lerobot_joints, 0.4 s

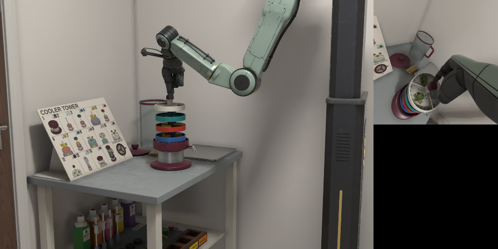R joints 0 17 107 -40 -111 61, 581 -120 301, 0 0 -100, 16 -99 0, 12, tips 14 34 148, 22 77 150, 8 54 76, -13 52 67. Torso joints 833. Camera -238 1842 548, 35 -92 -17, -93 -36 -1
{"j1.pos": 0.1, "j2.pos": 17.3, "j3.pos": 106.8, "j4.pos": -39.7, "j5.pos": -111.2, "j6.pos": 61.3, "grip.pos": 11, "thumb_x.pos": 14.1, "thumb_y.pos": 34.0, "thumb_z.pos": 148.2, "index_x.pos": 21.6, "index_y.pos": 77.0, "index_z.pos": 150.3, "middle_x.pos": 8.4, "middle_y.pos": 53.6, "middle_z.pos": 76.0, "ring_x.pos": -13.4, "ring_y.pos": 52.2, "ring_z.pos": 67.3, "t1.pos": 832.5}

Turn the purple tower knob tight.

{"j1.pos": -0.1, "j2.pos": 17.8, "j3.pos": 106.1, "j4.pos": -40.1, "j5.pos": -111.8, "j6.pos": 62.1, "grip.pos": 0, "thumb_x.pos": 28.2, "thumb_y.pos": 51.0, "thumb_z.pos": 144.0, "index_x.pos": 22.7, "index_y.pos": 59.3, "index_z.pos": 144.8, "middle_x.pos": 8.4, "middle_y.pos": 53.7, "middle_z.pos": 75.9, "ring_x.pos": -13.4, "ring_y.pos": 52.3, "ring_z.pos": 67.3, "t1.pos": 832.5}
